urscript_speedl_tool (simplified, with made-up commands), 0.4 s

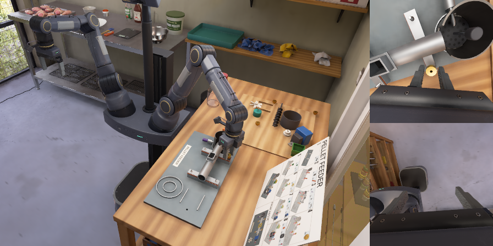R -614 661 1205, 0 100 0, -90 0 44, 110. L 237 848 852, 1 100 -1, 77 0 64, 32. Base. Camera 910, 3 62 78, 100 -5 0

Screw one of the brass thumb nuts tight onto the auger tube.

right: speedl(in_tool([0.000, 0.000, 0.000, 0.00, 0.00, 0.00]), a=5)
right: rq_move(0)
left: speedl(in_tool([0.000, 0.002, -0.001, -0.03, 0.01, -2.09]), a=5)
left: rq_move(182)
set_base([0.000, 0.000, 0.000])
